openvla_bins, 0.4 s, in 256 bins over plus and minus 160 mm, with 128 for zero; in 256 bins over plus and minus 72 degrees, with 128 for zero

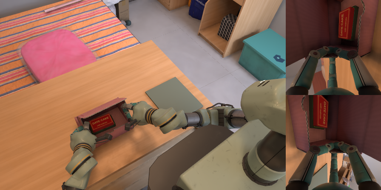R -72 58 999, -67 -13 73, 9 -99 -9, 0, tips 0 -5 145, 6 4 146, -8 8 146. L -228 131 939, -19 -35 92, 67 64 38, 1, tips 0 7 146, 7 -3 146, -8 -8 146. Base. Camera 943, 2 -60 -80

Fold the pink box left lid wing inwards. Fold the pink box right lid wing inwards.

128 128 128 128 128 128 10 128 128 128 128 128 128 128 128 128 129 128 128 128 128 128 62 128 143 131 143 120 132 112 119 133 128 128 128
